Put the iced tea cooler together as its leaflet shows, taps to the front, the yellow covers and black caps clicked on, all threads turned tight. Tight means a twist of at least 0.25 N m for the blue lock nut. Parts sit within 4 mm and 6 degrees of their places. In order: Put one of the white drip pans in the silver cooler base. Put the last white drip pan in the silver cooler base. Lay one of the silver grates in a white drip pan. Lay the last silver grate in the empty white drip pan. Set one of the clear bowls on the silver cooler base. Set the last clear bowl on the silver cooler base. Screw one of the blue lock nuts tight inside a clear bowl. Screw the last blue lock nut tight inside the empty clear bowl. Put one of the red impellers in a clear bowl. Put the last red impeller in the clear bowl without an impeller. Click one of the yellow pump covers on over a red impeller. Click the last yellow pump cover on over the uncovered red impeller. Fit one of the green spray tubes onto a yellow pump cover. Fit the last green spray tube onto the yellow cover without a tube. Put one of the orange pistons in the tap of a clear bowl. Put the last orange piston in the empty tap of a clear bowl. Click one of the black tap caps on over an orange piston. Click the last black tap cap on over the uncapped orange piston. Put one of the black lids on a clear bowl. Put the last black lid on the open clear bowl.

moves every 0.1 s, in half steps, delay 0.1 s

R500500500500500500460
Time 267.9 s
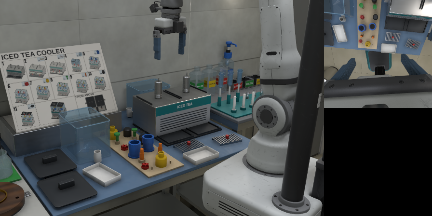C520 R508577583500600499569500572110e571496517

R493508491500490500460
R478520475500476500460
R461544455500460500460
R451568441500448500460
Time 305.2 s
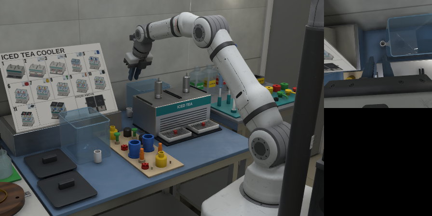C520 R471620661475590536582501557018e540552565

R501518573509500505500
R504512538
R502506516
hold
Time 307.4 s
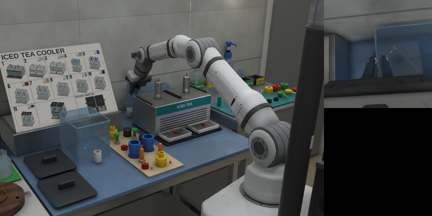C520 R470643679472587540582500557011e536571578

hold
R500500500
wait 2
R500482500
R500460500
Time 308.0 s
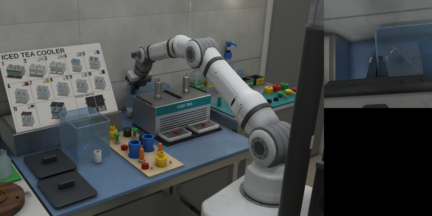C520 R470643679471587540582500557003e536571578

R500426500
R504402499
R502390498
R502386500
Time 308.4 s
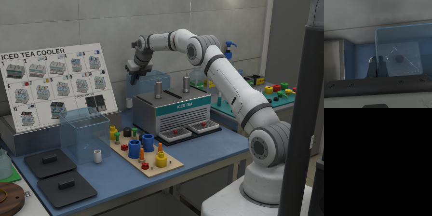C520 R470629679471587540582501557003e537568577

R500384500
R502384500
R503394495504496499500
R504400487504492499500
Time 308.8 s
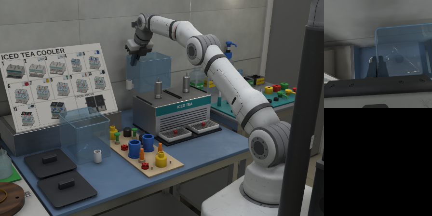C520 R470607678471587539582501557003e537568577

R508406471502480500500
R513408454502470500500
R523414436502456500500
R531420423502448498500
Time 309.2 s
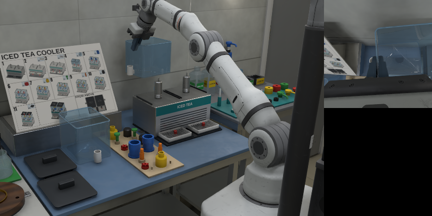C520 R472589672464587535572501569003e539565576

R536434418502442498500
R541448421502440498500
R545458422502438498500
R552464426502440498500
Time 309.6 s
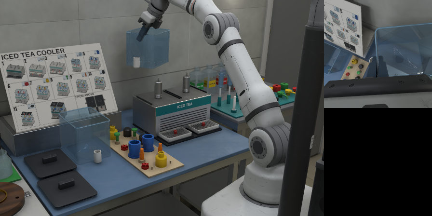C520 R479577656453586518538502592003e549549567

R556472429502440498500
R561476434502440498500
R565484438502438498500
R568492443502440498500
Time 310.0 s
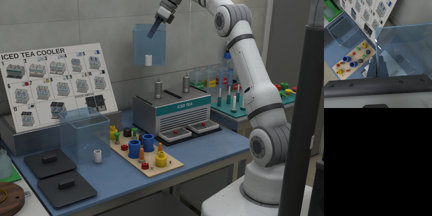C520 R490571642450586497497502600003e556541561

R575502446502440500500
R578510452502442500500
R571526461502448500500
R558536471502458500500
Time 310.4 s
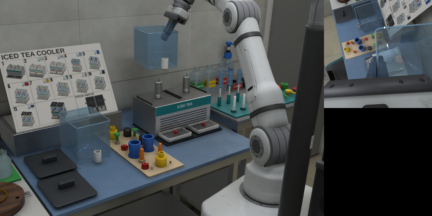C520 R505572632455586477457501590003e562538559

R538544482502474500500
R521542491502488500500
R508526497502496500500
R502508500
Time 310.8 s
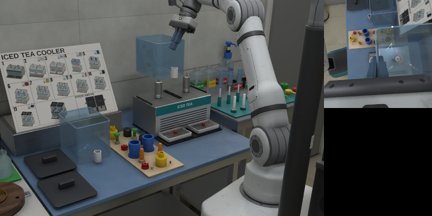C520 R511581628460587470442501582003e565536558

hold
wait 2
R500498500503500504500
R498506500
R496520501
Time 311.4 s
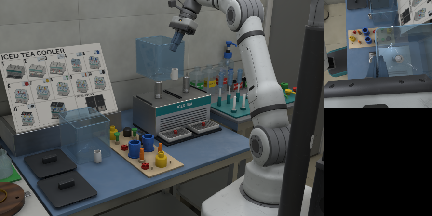C520 R511582629460587470442501582003e565536557

R496530503502498502500
R498530502
R500526500
R500524500
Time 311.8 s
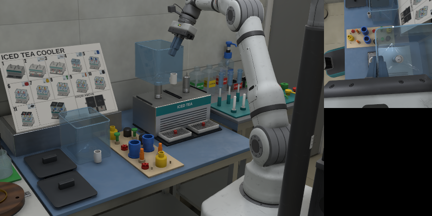C520 R511587629459586470442500581003e565536558

R500528500502500502500
R500536500
R500542500
R500546500
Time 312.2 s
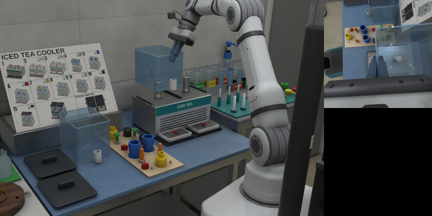C520 R511593629459587471442500581003e565536558

R500546500
R502542500
R500532500
R500524502
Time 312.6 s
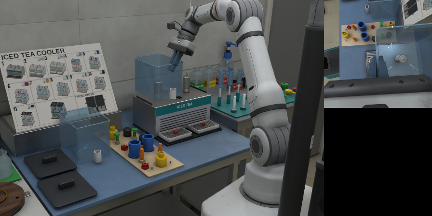C520 R510603629459587471442500581003e564537558

R500518500
R502514500
R502508500
hold
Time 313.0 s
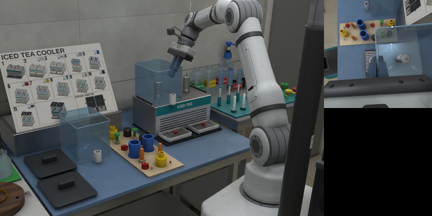C520 R511608629459587471442500581003e564538559

hold
R500498500
R500498500502500502500
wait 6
R502498500502500502511
R500500500500500500500
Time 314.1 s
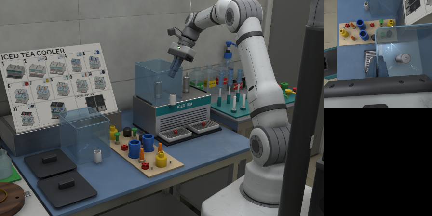C520 R511608629459586471442500581003e564537559

hold
hold
hold
R502484500
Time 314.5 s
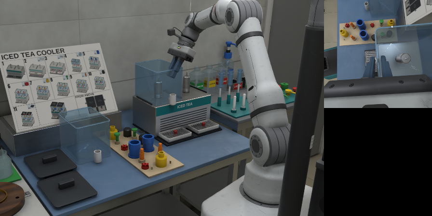C520 R511608629459586471442500581014e564538559

R500462500
R498438498502502500500
R495428497502504498504
R478434489502514498500
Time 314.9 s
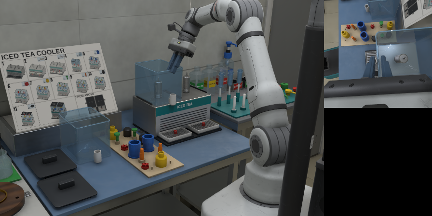C520 R511602629459586471442499581014e565537558

R457450480501528496500
R428472466503546493500
R408494455503562491500
R397514449502572490500
